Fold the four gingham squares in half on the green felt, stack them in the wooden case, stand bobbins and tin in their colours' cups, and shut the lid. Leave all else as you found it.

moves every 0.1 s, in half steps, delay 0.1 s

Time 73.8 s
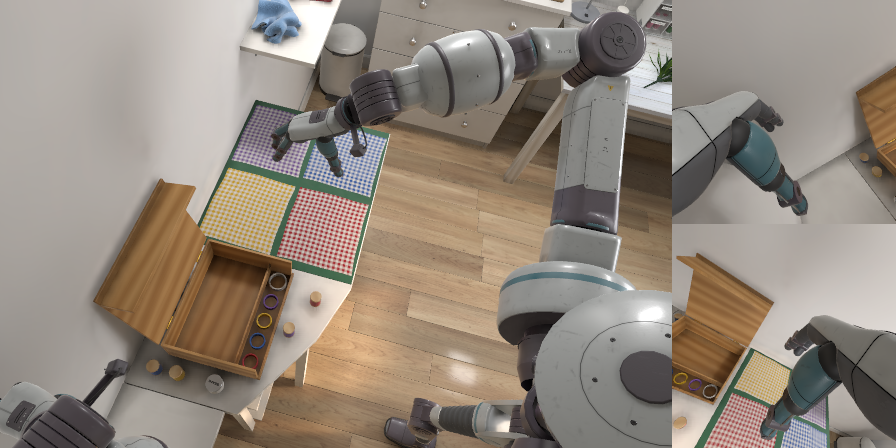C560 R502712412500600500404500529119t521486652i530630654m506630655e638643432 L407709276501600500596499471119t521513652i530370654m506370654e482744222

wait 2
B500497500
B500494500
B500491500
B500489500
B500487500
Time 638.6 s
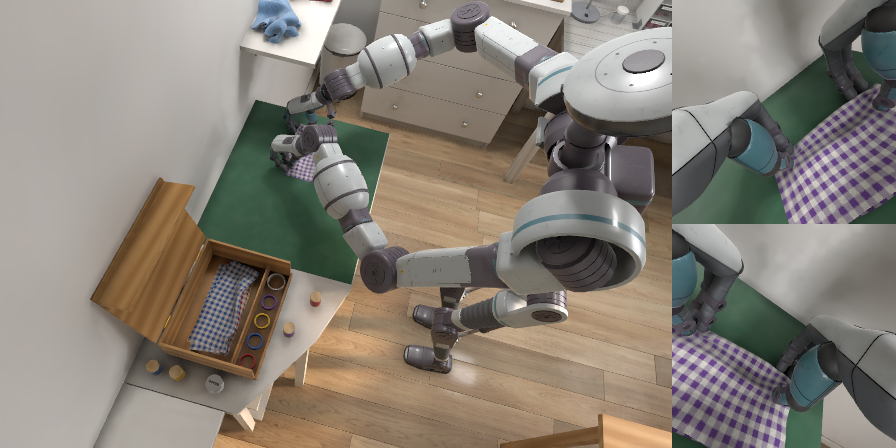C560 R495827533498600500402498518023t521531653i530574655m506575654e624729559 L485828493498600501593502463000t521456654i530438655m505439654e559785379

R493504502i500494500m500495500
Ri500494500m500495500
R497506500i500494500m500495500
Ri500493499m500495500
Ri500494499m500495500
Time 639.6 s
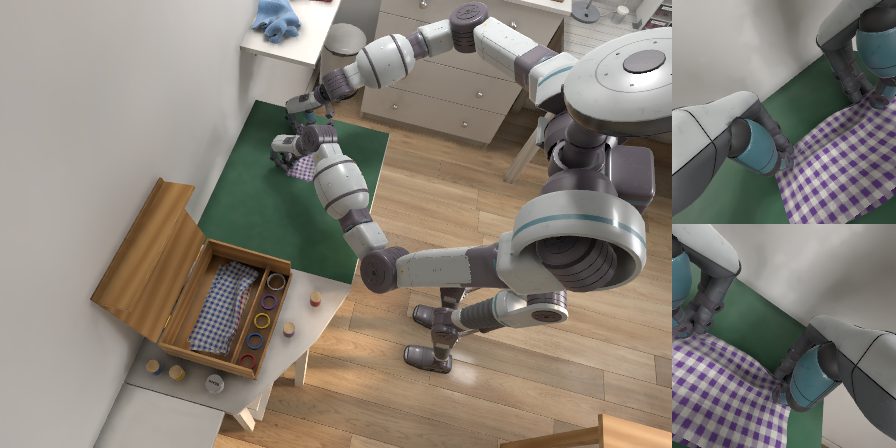C560 R493827533498600500402498518008t521533653i530560654m506563654e623729559 L485828493498600501593502463000t521456654i530438655m505439654e559785379

Rm500497499
Rt501509498
Rm500498500
Rt501506499
Rm500498500
Rt501507499
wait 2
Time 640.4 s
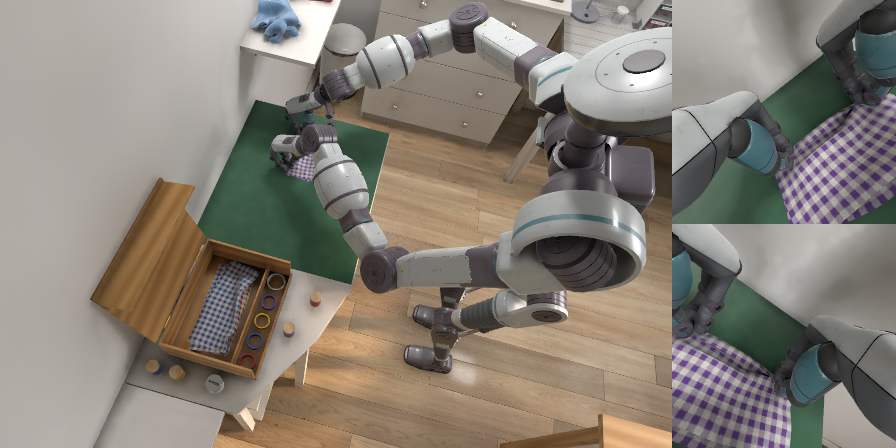C560 R494827533498600500402498518000t522543652i529557653m506558653e623729559 L485827493498600501593502463000t521456654i530438655m505439654e559785379

R501502501t501507498m500498499 L500500500
hold
R499498501 L499496501
R500496500 L499494501
R500492500 L500490500
R500492500 L501492499
R500488500 L501490499
R504488499 L500488500
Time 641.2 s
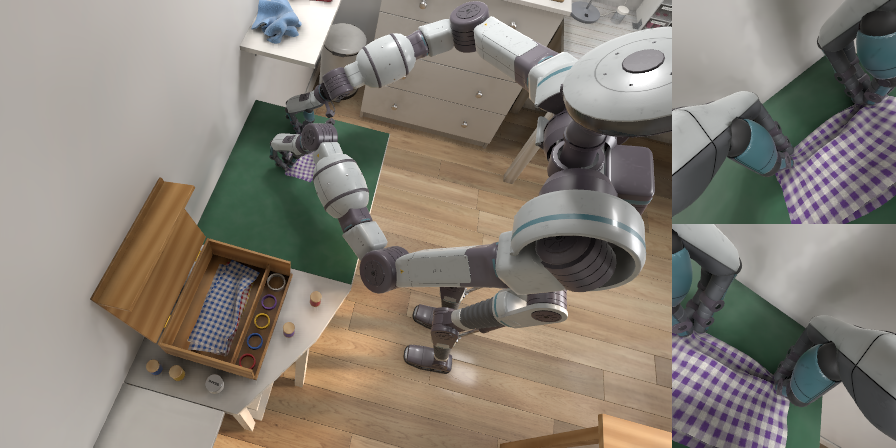C560 R493826534498600500402498518000t521544652i529557653m506557653e624728559 L485826493498600501593502463000t521455654i530438655m506440654e558784379

R506484497 L501484499
R508482497 L501482499
R510482496 L503484497
L501490499
hold
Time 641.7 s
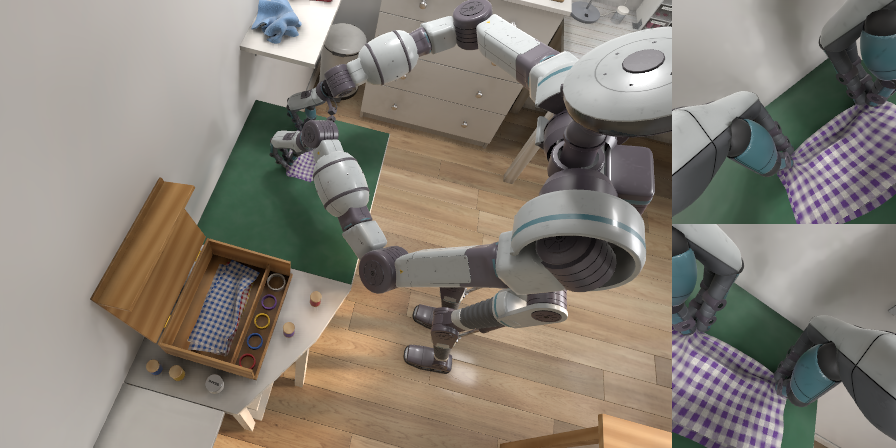C560 R495822533497600500402497518000t521544652i529557653m506557653e626727561 L485821493498600501593502463000t520455654i530438655m506440653e558784378

Ri500498499m500504500
R500500500i500504501 L500500500
R500498500t501500500i500509502m500511502 L500496500
R501496499t501490501i501520502m500517502 L500494500503500500500
R501494499t500486501i501525502m500522501 L499490499504500499500
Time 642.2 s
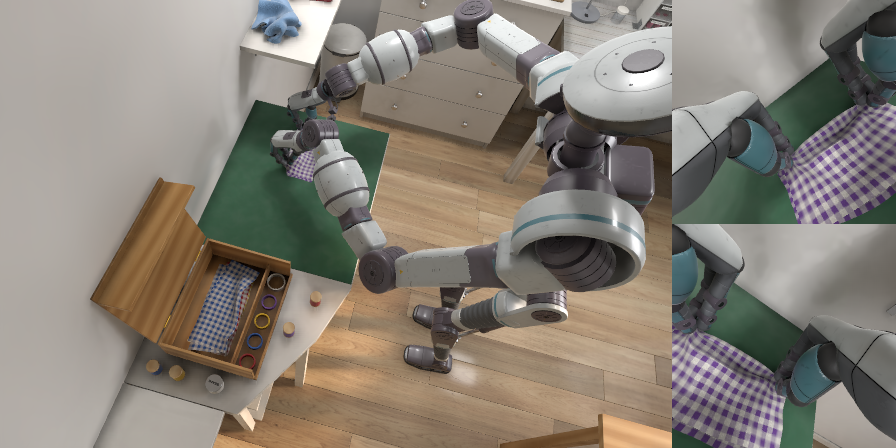C560 R495821533498600500402498518000t521543652i529560654m506565653e626727561 L485821493498600501593502463000t520455654i530438655m506440653e558784378

R503492497t500487501i501518499 L497488497506502497500
R503490497500498500500i500514499m500511500 L497482497506502497500t502485496
R504488496 L499482499508502497500
R503488497 L500482500508502497500
R503488497 L497482497508502497500
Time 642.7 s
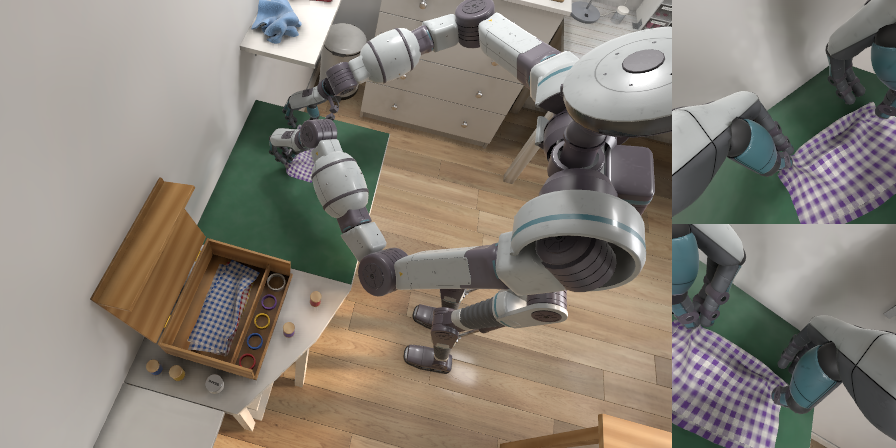C560 R496819532498600500402498517036t521530653i530586654m506586654e628726561 L485817493501600507592502462000t519454654i530438655m506440653e557784376

R503488497 L496480499507500496500t503485496
R504490496500498500500 L496480499507500496500
R503490497t500501500 L497482500506502497500i500508498m500501500
R503492497 L499486499506502497500
R501494499 L499492499
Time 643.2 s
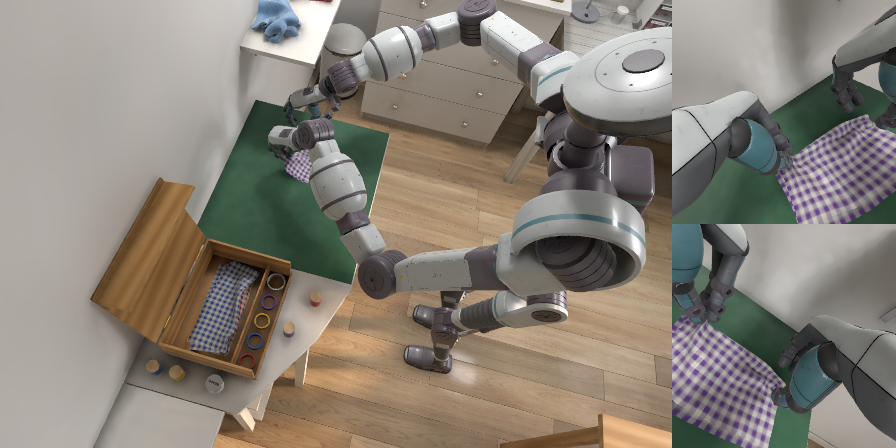C560 R497816531497600500401497516036t521529653i530586654m506586654e628724562 L484812493504599512592502461000t520453654i531436655m506440653e557784375

R501498499 L499494499503500500500
hold
hold
hold
R499500499
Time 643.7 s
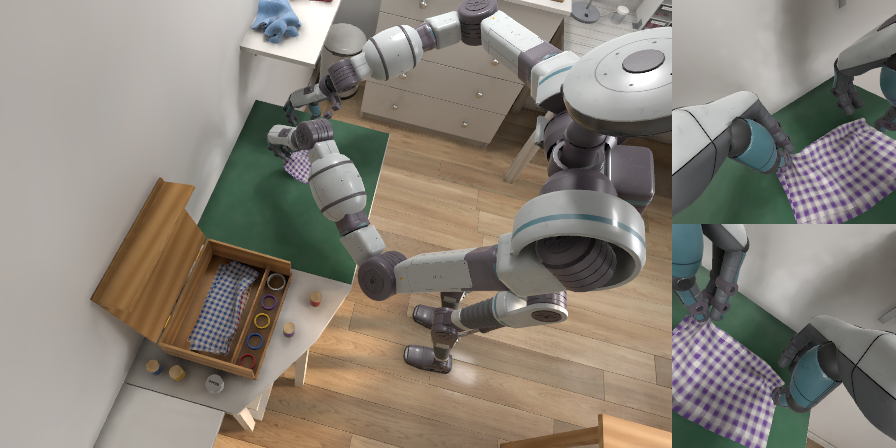C560 R497815531497600500401497517036t521530653i530586654m506586654e629724562 L484811493504599514592502461000t520451654i531435656m505440654e557784374

R496500499497500500500t500503500i500498500m500499500
R493500499494500500500t500501500i500499500 L500498500501500499500
R491502497492500500500t500502500i500499500
R489506495490500499500t500499500 L500496500
R487508493487502499500 L500496500503500500500
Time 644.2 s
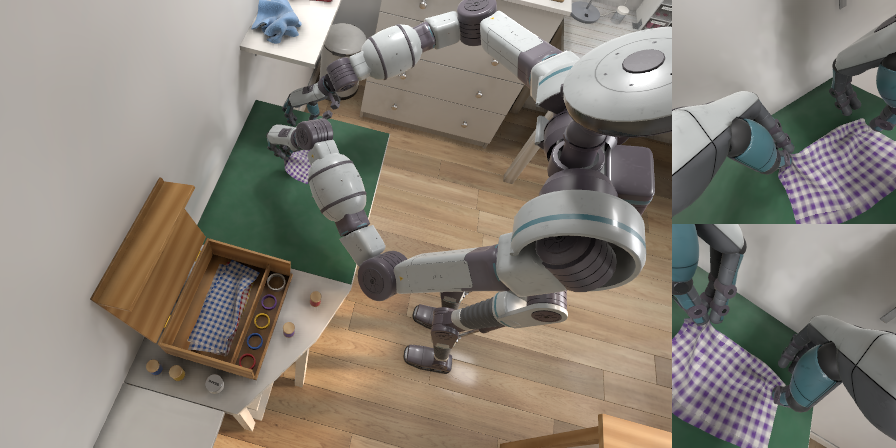C560 R496816530498600496401498517033t521532653i530585654m506585654e627725562 L484811493505599515592502461000t520451654i531435656m505440654e557784374

R487510493487502499500 L499494499
R489514495487502499500 L499496499504500499500
R491516495486500500500 L500496500
R493516496486500500500 L500496500
R494518497490500499500 L500496500501500499500
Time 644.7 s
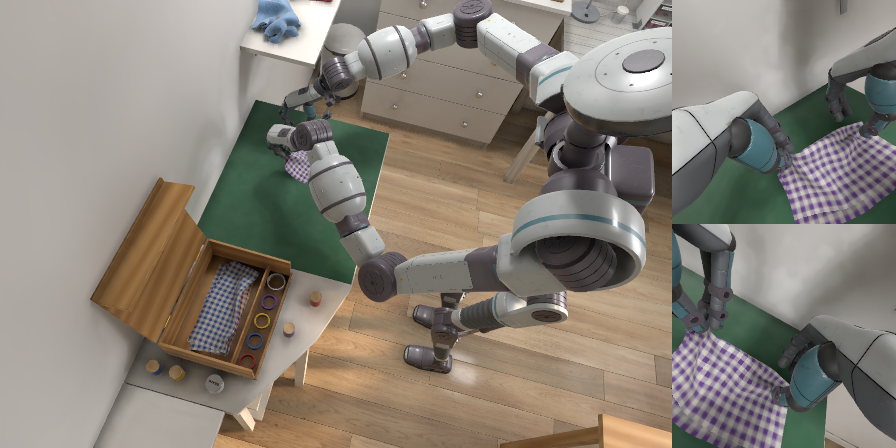C560 R493819528499599484402501518034t521531653i530585654m506585654e625727560 L484810493505598517592502461000t520451654i531435656m505440654e557785374

R496522496493502499500e490504496 L499496499
R500526494 L499498499501500499500
R500524494 L499498499501500499500
R500518497 L500496500503500500500
R499512499
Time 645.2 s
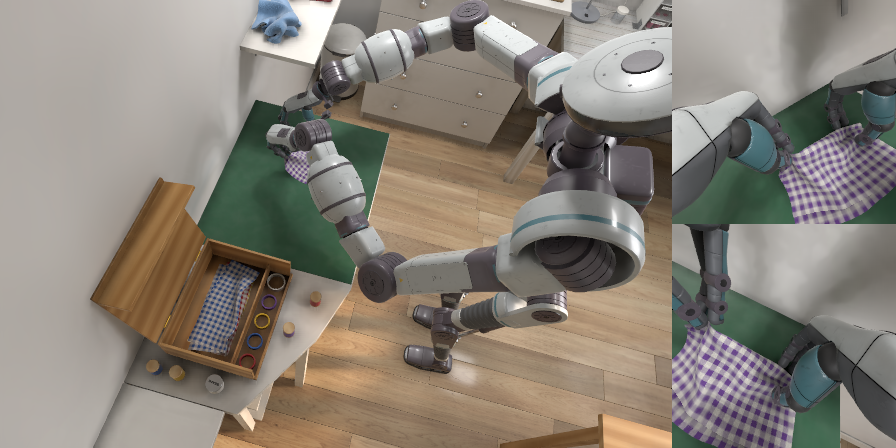C560 R492824527499598480402503518034t521531653i530585654m506585654e623729559 L484809493506598519592502461000t520451654i531435656m505440654e557785373

R501508499
L500498500
hold
hold
hold
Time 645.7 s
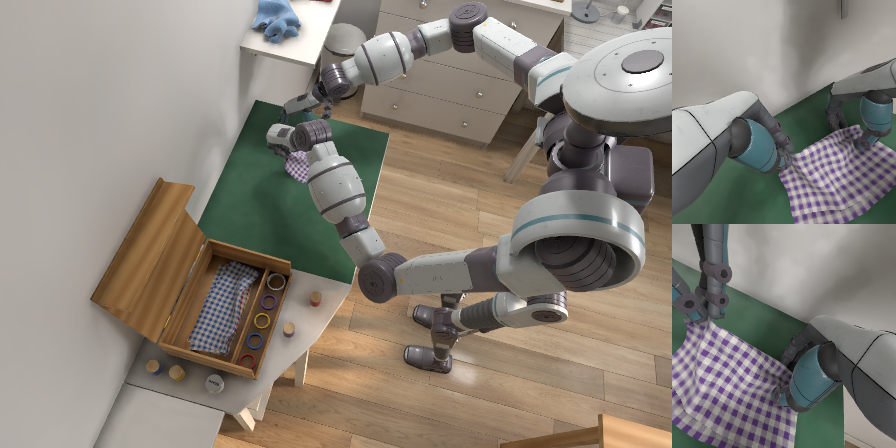C560 R492826527499598480402503518034t521531653i530585654m506585654e623729559 L484809493506598519592502461000t520451654i531435656m505440654e557785373

Rt500501500i500499500m500499500
Rt500504500i500496500m500496500
Ri500496500
Rt500504500i500496500m500496500
Rt500503500i500495500m500496500
Rt500503500m500496500
Rt500503500i500495500m500496500
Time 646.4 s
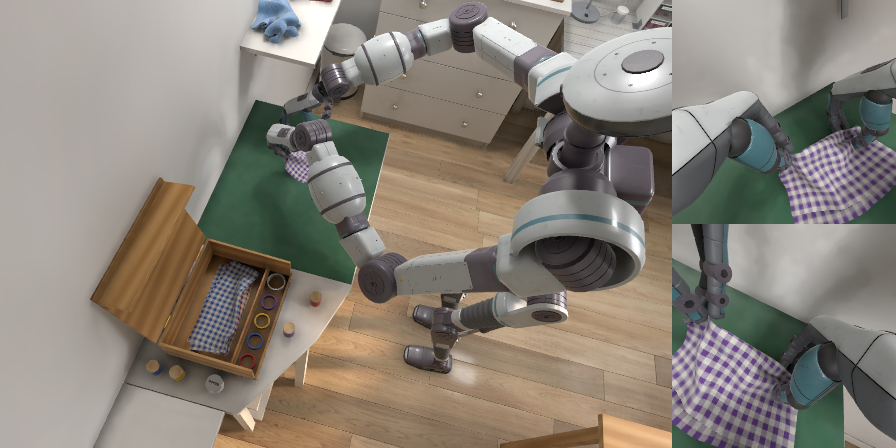C560 R492826527499598480402503518022t522536653i530578655m506579654e623729559 L484809493506598519592502461000t520451654i531435656m505440654e557785373

Rt500503500i500495500m500496500
Rt500503500i500495500m500496500
Rt500503500i500495500m500496500
Rt500504500i500495500m500496500
Ri500495500m500496500
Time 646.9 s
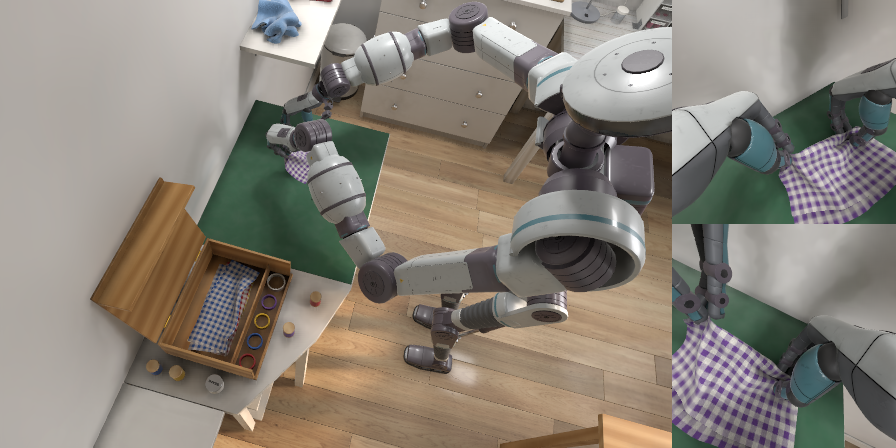C560 R492826527499598480402503518011t522541653i530571655m506573654e623729559 L484809493506598519592502461000t520451654i531435656m505440654e557785373

Rt500504500i500495500m500496500
Rt500504500i500494500m500495500
Rt500504500i500494500m500495500
Rt499504500i500494499m500495500
Rt499504500i500495499m500495500
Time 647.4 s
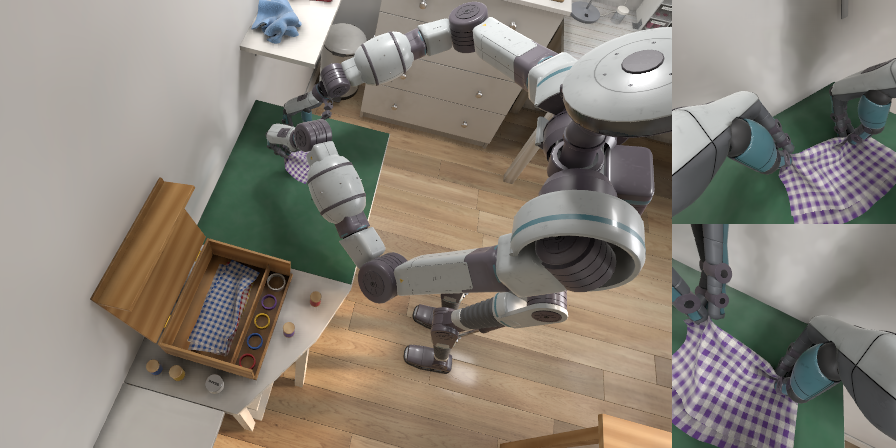C560 R492826527499598480402503518000t522545653i530564655m506566654e623729559 L484809493506598519592502461000t520451654i531435656m505440654e557785373

Rt500505500m500495500
Rt500506500m500496500
Rt500503499m500499500
Rt500507498i500494498m500498499
Rt501512496i499491497m500496498
Rt501514496i499490497m500495498
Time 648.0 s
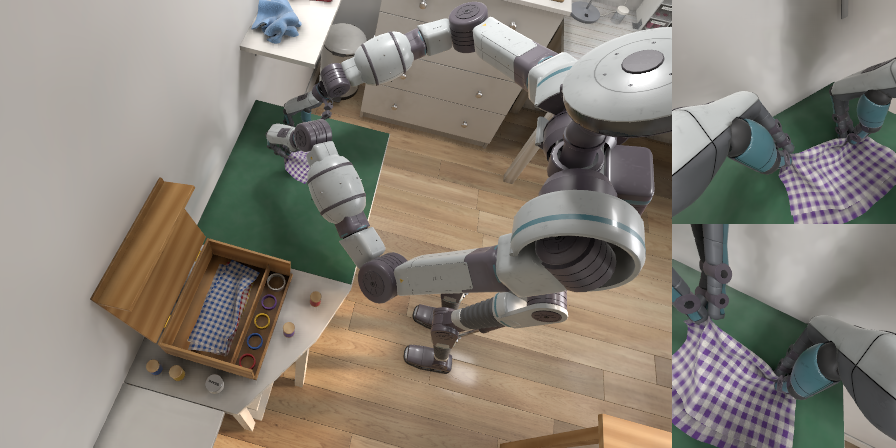C560 R492826527499598480402503518000t521546654i530563655m506562655e623729559 L484809493506598519592502461000t520451654i531435656m505440654e557785373

hold
R503502500
hold
R503502500
R501500499
R503500500
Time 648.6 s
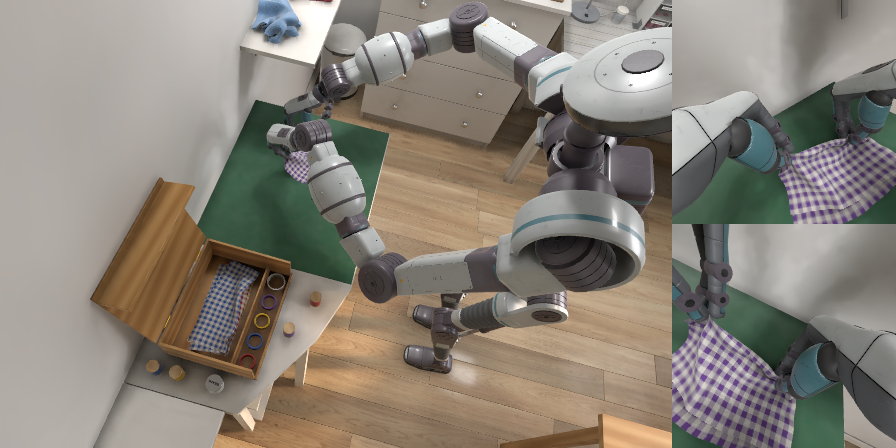C560 R493826527499598480402503518000t521547654i530564655m506561655e623729559 L484809493506598519592502461000t520451654i531435656m505440654e557785373

R503500500
hold
R501502499
R501502499
hold
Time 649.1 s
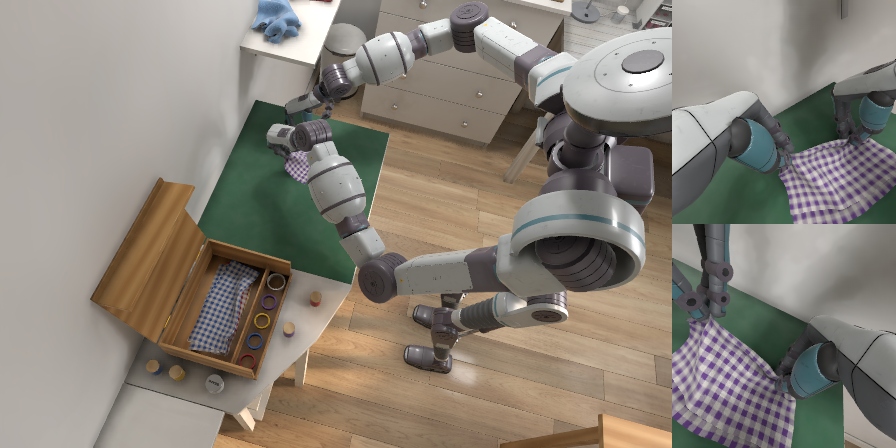C560 R493826526499598480402503518000t521547654i530564655m506561655e624729559 L484809493506598519592502461000t520451654i531435656m505440654e557785373

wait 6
R500496500 L501500499499500501500
R501492499503498500500 L503500497497502503500
R501486499506498503500 L504500496493502504500
R503482497507498504500 L504500493492502506500
R506476497509498503500 L505498491490504510500
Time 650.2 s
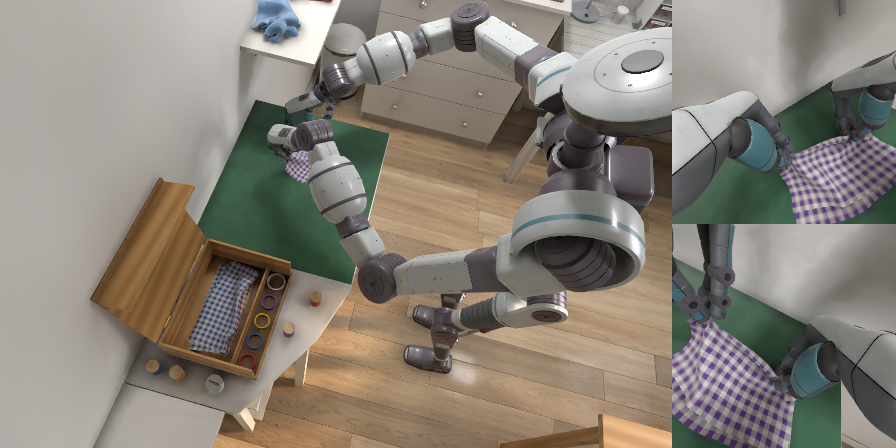C560 R494824526498599483401501517000t521547654i530564655m506561655e625728560 L484809492503599515591503460000t520451654i531435656m505440654e557785373

R507472496511498503500 L508500489488506513500
R508466497511498503500 L511500486485506513500e491492486
R510464496513498504500 L512500484486506512500
R511462494513498504500 L511494483490504510500
R514466491513496504500 L514494480
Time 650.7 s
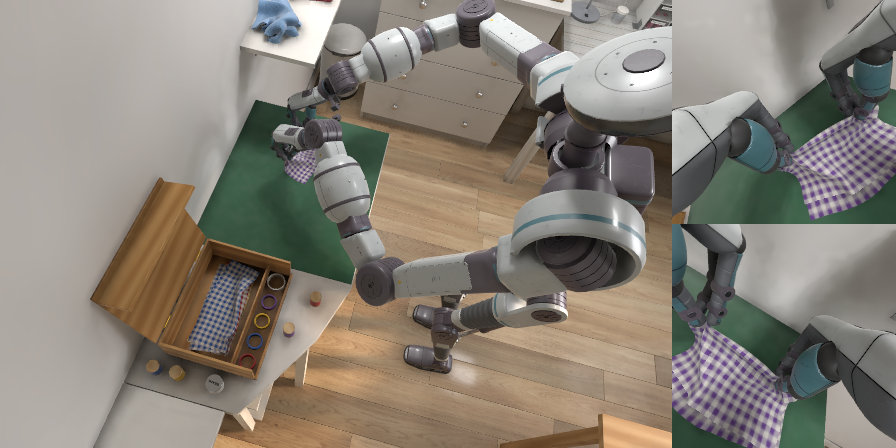C560 R496815526495600493401496515000t521547654i530564655m506561655e629725562 L486808488493600505589508455000t520451654i531435656m505440654e556784369

R514462494513496504500 L515482478497500503500
R513460496513498504500 L515468478500500503500
R515460493e516480510 L517460477i498511496
R517460486503498503500e517478511 L518458476501500501500m501502499
R519456480500500503500 L517456477
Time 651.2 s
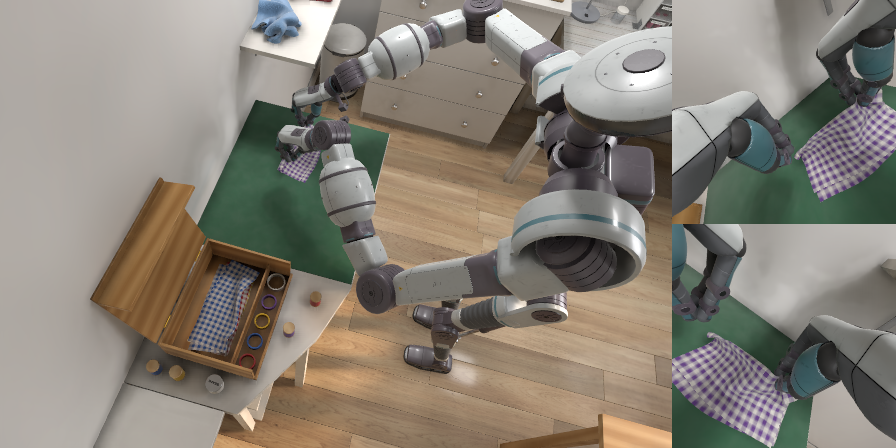C560 R499805524491600501401491513000t521547654i530564655m506561655e633721564 L490800482491599505589511455000t520449653i530437655m506440654e556785364

R522458471500500503500 L515458476501500501500
R521456470500500503500 L511460474t501500500i500498500m500496501
R518458467 L509466473500500503500
R513462466500500503500 L507470473t501498499i500500499m500497500e493494479
R509462467 L507472473t502496499i500503499m500500499e491494478
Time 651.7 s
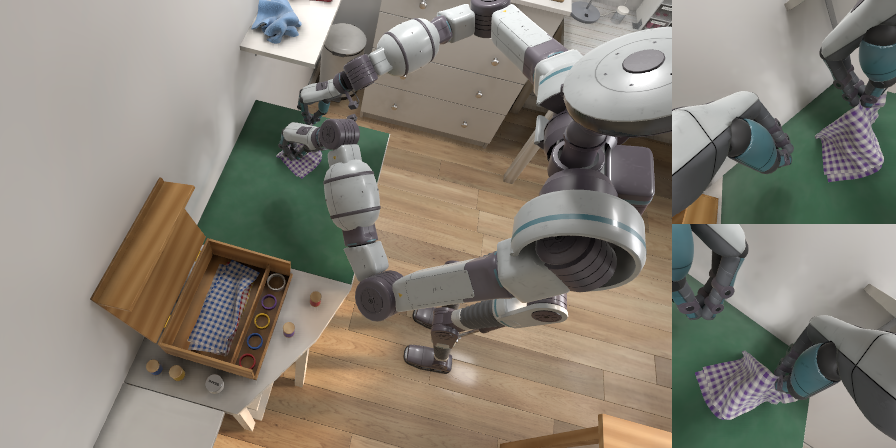C560 R504794516488599502402488513000t521547654i530564655m506561655e637719566 L494791476489599506588513455000t520450653i530435655m506436655e555785359

R509466467500498503500 L504472470501498501500t501497499i500502499e492496476
R508468466 L506476467t501496499i499503499
R506468465 L504474465t501497499
R503468462500500503500 L501474465500500503500
R501470459 L499476463i500503499
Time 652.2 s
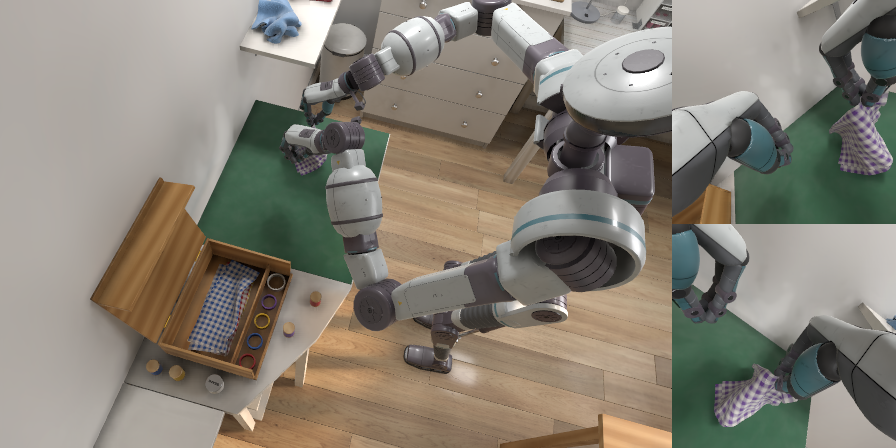C560 R506786507486599502402486512000t521547654i530564655m506561655e636718566 L494784467487599507588515456000t520449653i530435655m506436654e553785353

R499472455500498503500e482494496 L499478460
R498470453 L498478459501498501500t502496499
R496474452500498503500 L498478459
R495476453 L495480459t501497499
R493478455500500503500 L494480461500500503500
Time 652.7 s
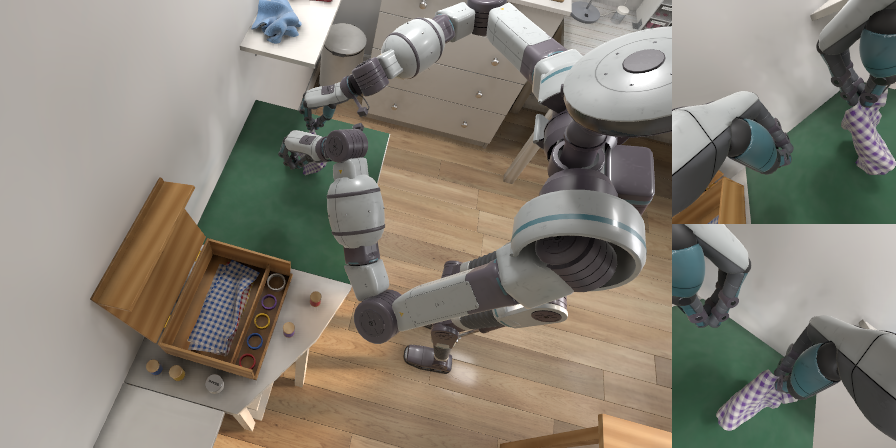C560 R505779496484599502402484511000t521547654i530564655m506561655e631718564 L494778457486599508589516457000t520449653i530435655m506436654e553784345

R492482459 L494486466i500502499
R494490466 L495490470
R495490476 L497492480
R497494486 L498496487
R498496493
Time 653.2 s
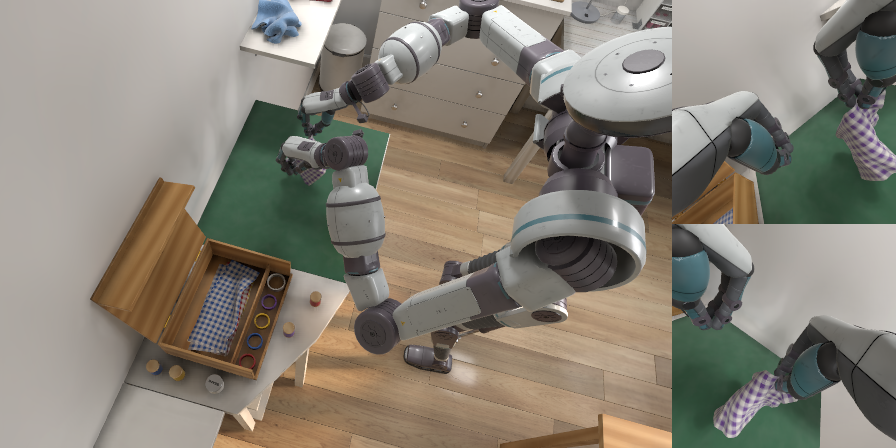C560 R504776488483599502402483511000t521547654i530564655m506561655e626719562 L493776451484598508588518456000t520449653i530435655m506436654e553784339

hold
hold
hold
hold
Lt501498499
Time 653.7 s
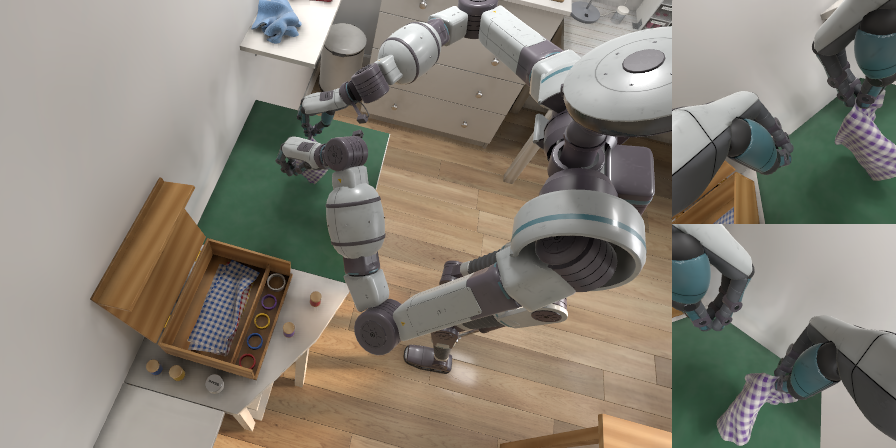C560 R504775488483599502402483511000t521547654i530564655m506561655e625719562 L493776450484598508588517456000t520449653i530435655m506436654e553784339

hold
hold
hold
hold
hold
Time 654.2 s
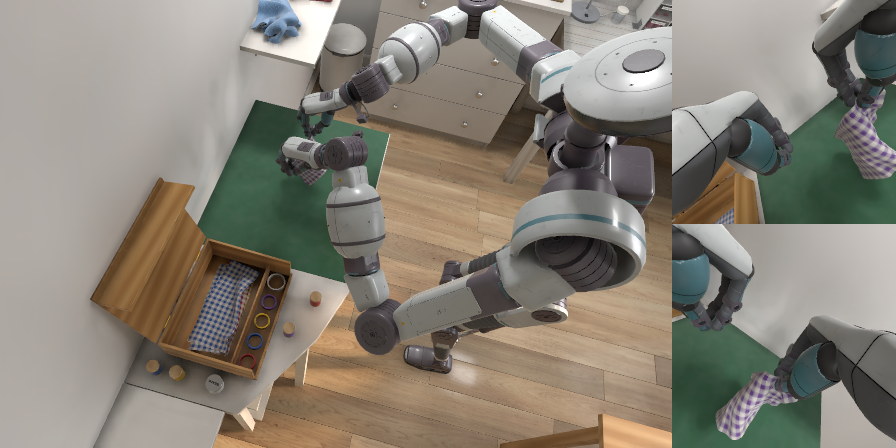C560 R504775488483599502402483511000t521547654i530564655m506561655e625719562 L493776450484598508588517456000t520449652i530435655m506436654e553784339

hold
hold
hold
hold
hold
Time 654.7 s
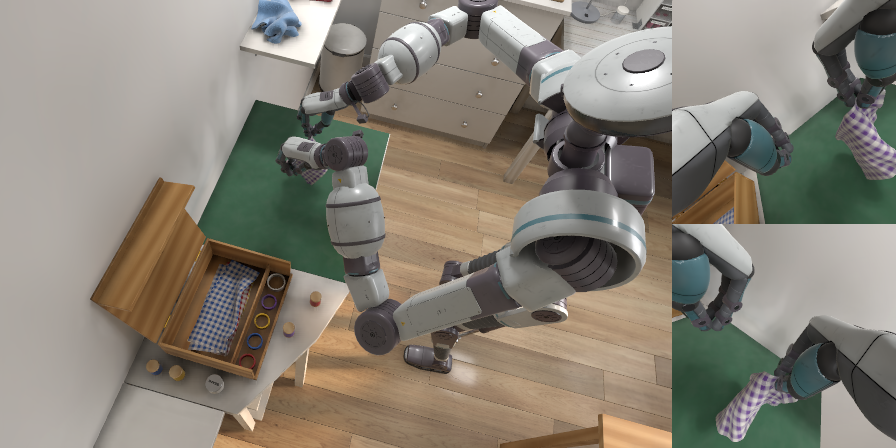C560 R504775488483599502402483511000t521547654i530564655m506561655e625719562 L493776450484598508588517456000t520449652i530435655m506436654e553784339

hold
hold
hold
hold
hold
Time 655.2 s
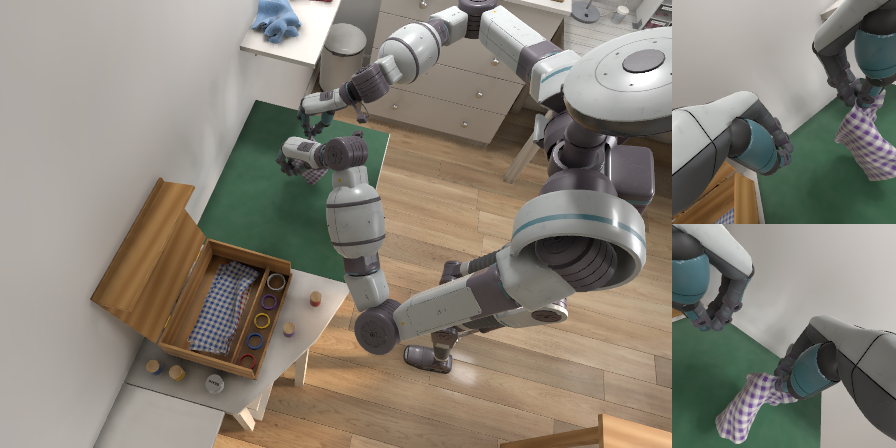C560 R504775488483599502402483511000t521547654i530564655m506561655e625719562 L493776450484598508588517456000t520449652i530435655m506436654e553784339

hold
hold
hold
hold
hold
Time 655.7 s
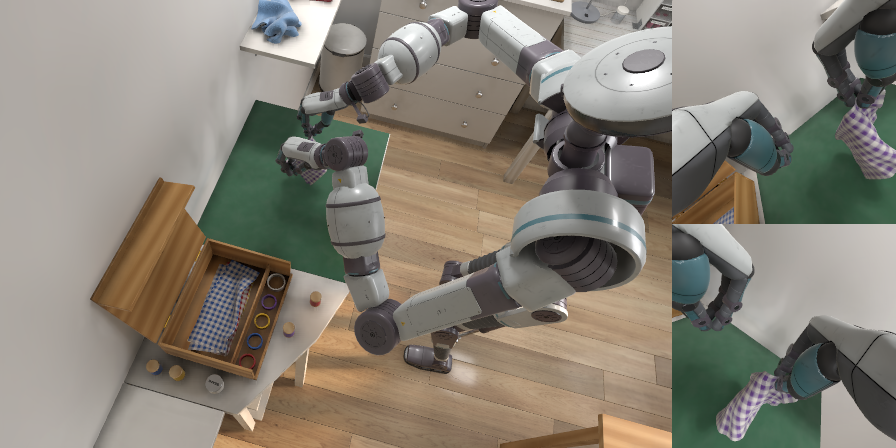C560 R504775488483599502402483511000t521547654i530564655m506561655e625719562 L493776450484598508588517456000t520449652i530435655m506436654e553784339

hold
hold
R499500499501498501500 L501500499503498500500
R499498499504496501500e494492500 L503500497506496500500t501503501i500497501m500496501
R499494496510496501500e490490499 L504502496508494500500t501515501i500485501m499483502e511508491
R498490493513496501500 L507502496511492500500t501524501i501479501m500478501
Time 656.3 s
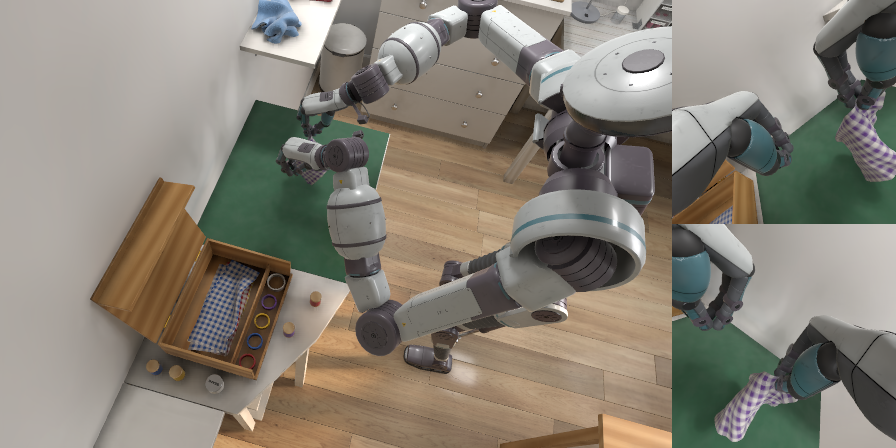C560 R503775488482598505402482509000t521547654i530564655m506561655e625718562 L493776450484598511589519459001t521453653i530431655m506431655e555785338

R497488489516494501500 L510500493516488498500t500523500i500480500m500483500
R496490487518492501500 L514504491518486495500i500485499m500487499
R494486486521490501500 L514504491521486495500
R496484487523490500500 L514504491523484497500m500495500
R496486487523492500500 L515506490523484497500t501500500i499500500
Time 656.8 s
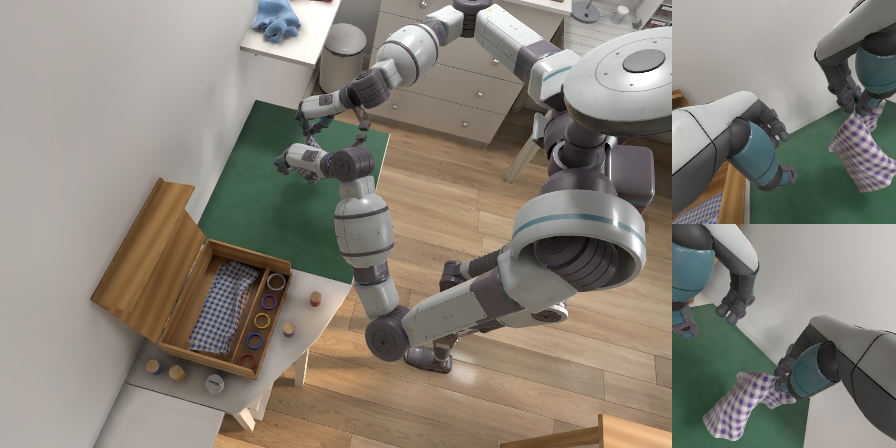C560 R502771485480596519402480499000t521547654i530564655m506561655e619716560 L496776449485596525594522473045t521475653i530409655m506410654e563791336

R495488485523492500500 L515506490523484497500
R494486486523490500500 L515506490523484497500
R494484486524490501500e470484491 L517506491523484497500
R497486489523490502500e473484491 L517506491523484500500e549528492
R496488487521490501500 L517506491521484498500e551526493
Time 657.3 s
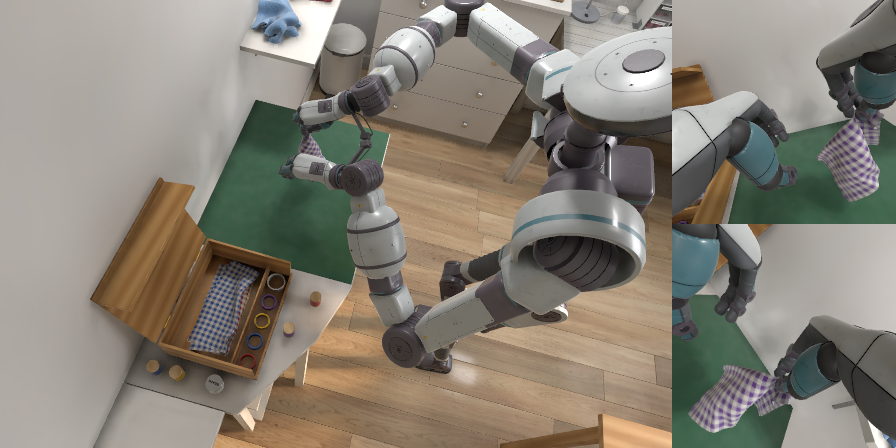C560 R501768483477590537403481487000t521547654i530564655m506561655e612713558 L500777447482589541597523492045t521475653i529410655m506409655e576799335

R496486487523490500500 L515504490523482497500e554526499
R496486487523492500500 L515504493523482497500
R497488486523492500500 L517510491523484497500
R496488487524490501500 L517508491523484497500
R494486489523490502500 L517506491523484497500
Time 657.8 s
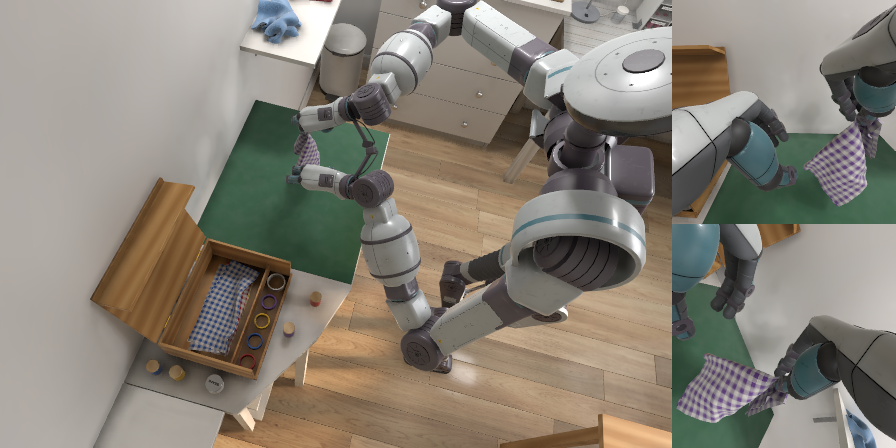C560 R500764480473581552404484475000t521547654i530564655m506561655e605711554 L504778445478580555597520510045t521475653i529410655m506409655e590806335

R496486487521490501500 L517506494523484497500
R496488487523490500500 L515506493524484498500
R496488487523490500500 L517506491524484498500e562518504
R496488487523492500500 L517508491521484498500e545512491
R496486487523492502500 L515506493521484498500e531506482
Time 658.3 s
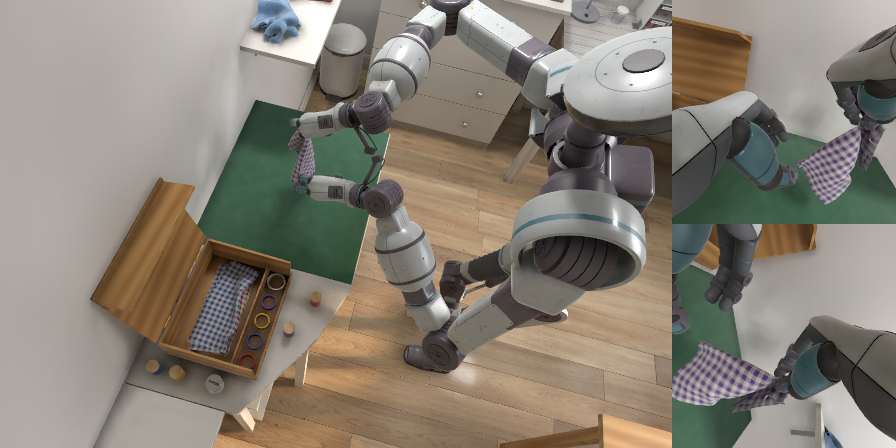C560 R498760478468570564407490464000t521547654i530564655m506561655e599708551 L508779444471568567595514528045t521475653i529410655m506409655e605811336

R494486489523490502500e477480486 L515506493523484497500e537506488
R496490487523490500500 L518508493524484495500e538506487
R496486490521490501500 L517506494523484497500e531502485
R498492490520492500500 L515508493520484497500e532504489
R497490492518494501500 L513506496517488497500e531504497
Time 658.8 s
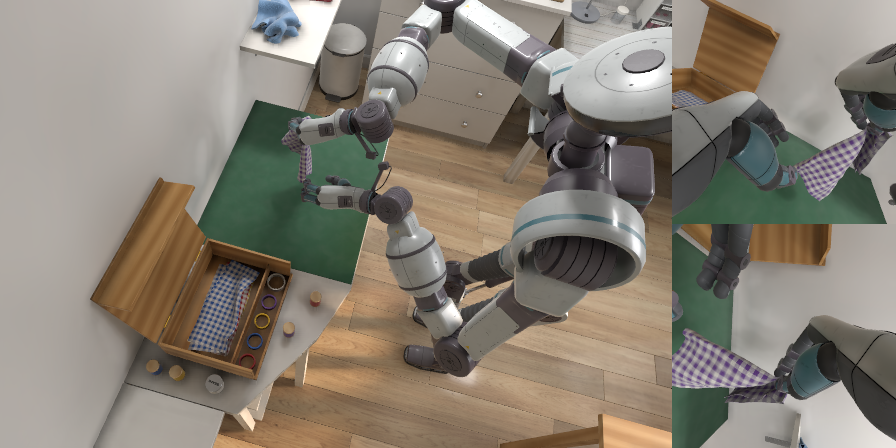C560 R497756475461556573411496455000t521547654i530564655m506561655e594704548 L512780442462555574590505543045t521475653i529410655m506409655e614812332

R497494492514494500500 L511506497513490498500e523504494
R497494494510496501500 L507502498510492498500e507500490
R500498497506496500500 L504504499507496498500e497498486
R500498500503498500500 L501502499
R500500500
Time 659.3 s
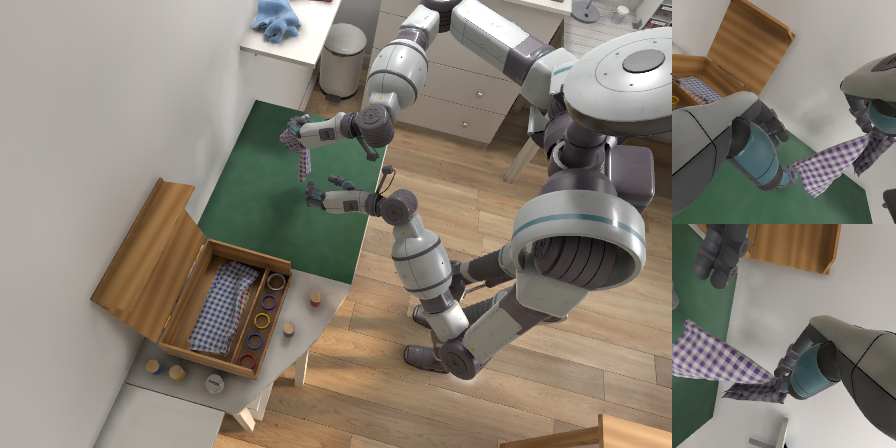C560 R496755474458549576412500452000t521547654i530564655m506561655e592703547 L514781442459550576588500548045t521475653i529410655m506409655e616812330

hold
hold
hold
L500500500500498500500
hold
